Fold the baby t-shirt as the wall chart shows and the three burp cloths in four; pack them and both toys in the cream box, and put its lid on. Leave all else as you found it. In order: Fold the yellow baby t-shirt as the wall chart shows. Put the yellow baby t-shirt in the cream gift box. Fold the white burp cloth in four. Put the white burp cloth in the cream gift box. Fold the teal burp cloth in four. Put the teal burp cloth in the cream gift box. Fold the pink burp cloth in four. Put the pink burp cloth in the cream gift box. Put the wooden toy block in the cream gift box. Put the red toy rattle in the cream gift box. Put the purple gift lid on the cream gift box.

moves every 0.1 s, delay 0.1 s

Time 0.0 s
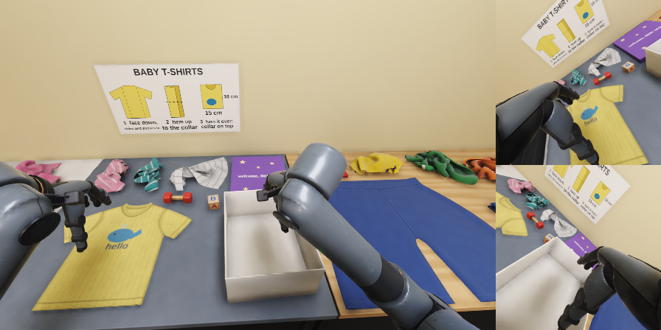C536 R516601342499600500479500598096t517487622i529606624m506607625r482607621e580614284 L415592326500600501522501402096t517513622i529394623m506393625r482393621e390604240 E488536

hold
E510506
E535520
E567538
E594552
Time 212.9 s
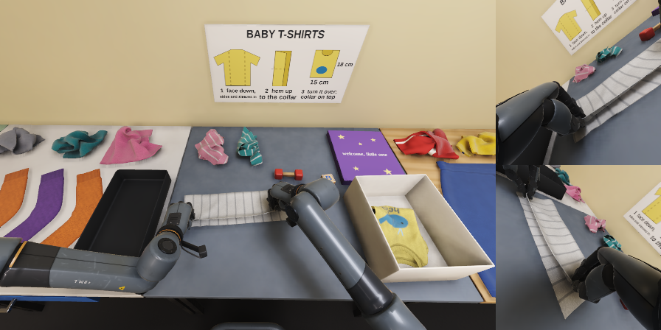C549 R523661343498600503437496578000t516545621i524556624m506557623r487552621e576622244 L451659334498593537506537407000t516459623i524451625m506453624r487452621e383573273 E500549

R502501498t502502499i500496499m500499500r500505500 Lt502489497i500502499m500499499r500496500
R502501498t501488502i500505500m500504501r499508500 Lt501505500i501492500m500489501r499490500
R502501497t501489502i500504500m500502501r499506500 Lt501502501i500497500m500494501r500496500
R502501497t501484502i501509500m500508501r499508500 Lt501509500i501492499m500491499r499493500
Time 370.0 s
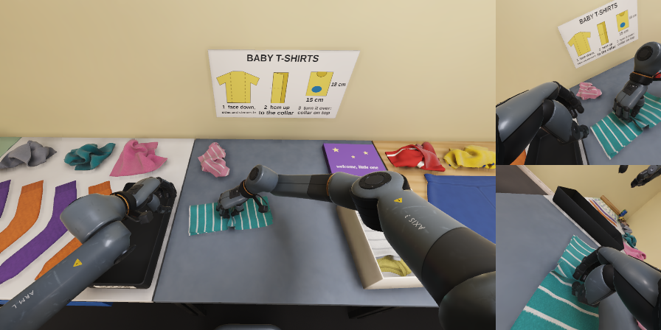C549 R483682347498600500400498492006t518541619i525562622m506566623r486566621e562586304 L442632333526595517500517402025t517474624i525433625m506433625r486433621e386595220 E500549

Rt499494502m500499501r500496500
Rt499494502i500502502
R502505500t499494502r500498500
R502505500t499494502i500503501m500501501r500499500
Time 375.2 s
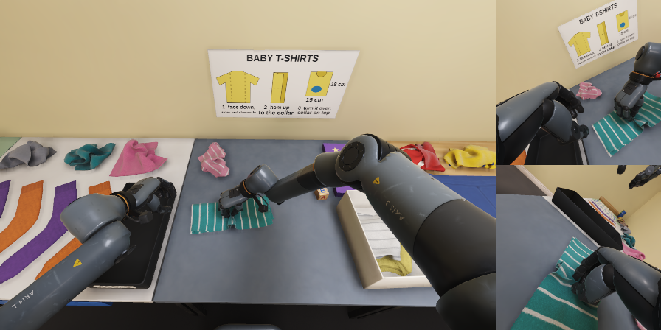C549 R483682348497600500400497492001t517541621i525559624m506559624r487556621e551569311 L441632333526595517500517402025t517474624i525433625m506433625r486433621e386595220 E500549

R501494499500500499500e502492502
R501487500500500499500i498481492m500491496e506489503
R500480500500499499500e506484504
R499475500500499498500e504477504
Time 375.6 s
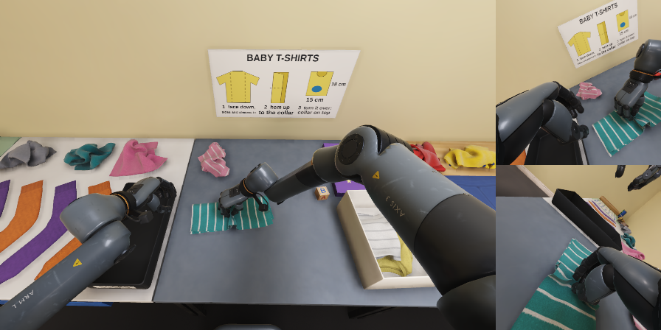C549 R483679347498600500400498492001t517541621i525559624m506559624r487555621e551565312 L442632332526595517500517402025t517474624i525433625m506433625r486433621e386595220 E500549

R499473500499500498500r500498500
R500472500499502499500
R500472499499502500500
R500472500500502500500
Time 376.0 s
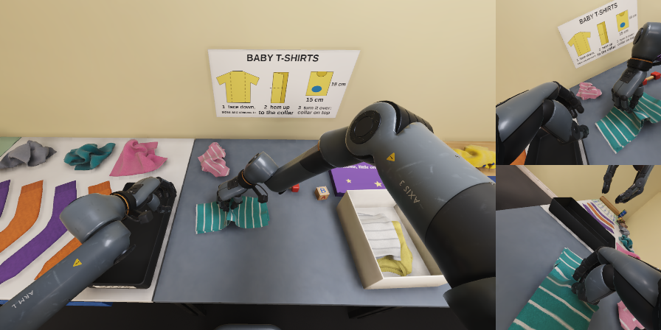C549 R483668347500600500400500493001t517541621i525559624m506558624r487555622e553555314 L442632332526595517500517402025t517474624i525433625m506433625r486433621e386595220 E500549

R500472500500503500500
R500473500500503500500
R500473500500503500500t504527487
R500474500500503500500
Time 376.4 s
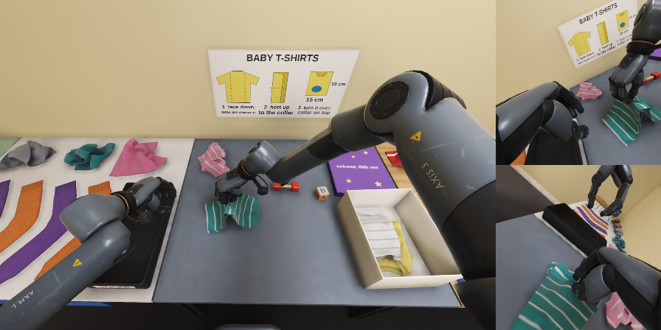C549 R483656347500600500400500497001t517541621i525559624m506558624r487554622e556544314 L441632332526595517500517402025t517474624i525433625m506433625r486433621e386595220 E500549

R500475500499505500500m500491496
R503475500499510500500r500498499
R507475500500514500500m500490496
R511475500500515500500
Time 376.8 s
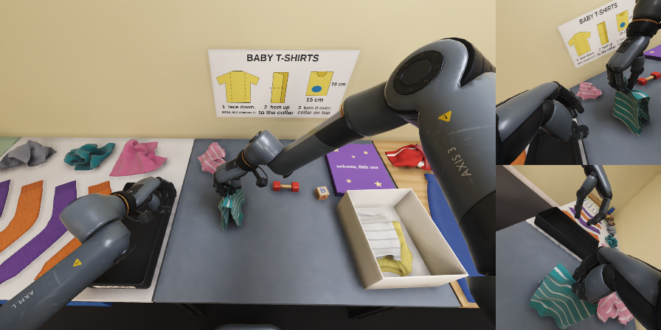C549 R483645347500600499400500506001t517541622i525559624m506559624r487554622e560534312 L442632332526595517500517402025t517474624i525433625m506433625r486433621e386595220 E500549

R515475499500515500500i498480492
R518476500500515500500
R520478500500515500500
R521479500500515500500t505528486r500499500
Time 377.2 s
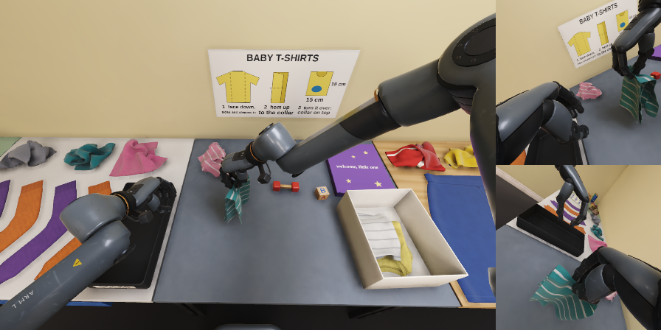C549 R489634348500600500404500529001t516541622i524558625m506559625r487553621e570526309 L441632332526595517500517402025t517474624i525433625m506433625r486433621e386595220 E500549

R522480500500516500500m500489495
R522483499499516500500t505528486
R522485499500515500500
R522487500500515500500r500499500e524497486
